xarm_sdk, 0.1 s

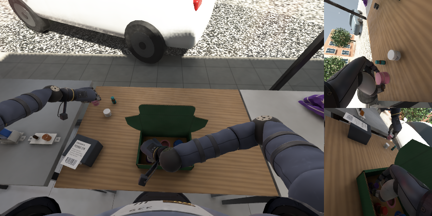R 314 59 60, 1 2 -100, 73 68 2, 10, tips 16 29 124, 16 61 126, 7 45 63, -10 41 56, -22 41 51. L 623 386 80, 49 11 -87, -23 97 0, 21, tips 15 -20 124, 15 -69 125, 6 -43 70, -10 -40 62, -21 -40 56. Base. Head 0 54. Camera 123 1 705, 58 0 -81, 0 -100 0
right.set_servo_cartesian([313.7, 58.9, 60.5, 179.1, -0.5, 133.2])
right.set_gripper_position(87)
right.move_thumb(15.5, 28.6, 124.4)
right.move_index(15.6, 61.4, 125.9)
right.move_middle(6.8, 45.3, 62.8)
right.move_ring(-10.1, 41.5, 56.2)
right.move_little(-21.7, 41.2, 50.9)
left.set_servo_cartesian([623.1, 385.7, 80.2, -180.0, 30.0, -166.8])
left.set_gripper_position(185)
left.move_thumb(15.0, -20.2, 124.2)
left.move_index(14.9, -68.9, 125.1)
left.move_middle(6.2, -43.4, 69.6)
left.move_ring(-9.8, -39.9, 62.2)
left.move_little(-20.9, -40.0, 56.2)
base.move(0.0, 0.0, 0.0)
head.move(0.1, 54.4)

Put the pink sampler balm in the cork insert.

right.set_servo_cartesian([313.7, 58.6, 73.7, 179.1, -0.5, 133.2])
right.set_gripper_position(134)
right.move_thumb(15.5, 25.7, 124.4)
right.move_index(14.6, 65.9, 125.9)
right.move_middle(6.8, 44.8, 64.2)
right.move_ring(-10.2, 41.0, 57.1)
right.move_little(-21.3, 41.2, 50.8)
left.set_servo_cartesian([633.6, 358.1, 112.1, -180.0, 29.9, -166.8])
left.set_gripper_position(57)
left.move_thumb(15.6, -33.0, 121.7)
left.move_index(16.1, -56.3, 121.7)
left.move_middle(6.2, -43.4, 67.2)
left.move_ring(-9.9, -39.9, 59.7)
left.move_little(-20.4, -39.7, 54.8)
head.move(0.0, 54.3)
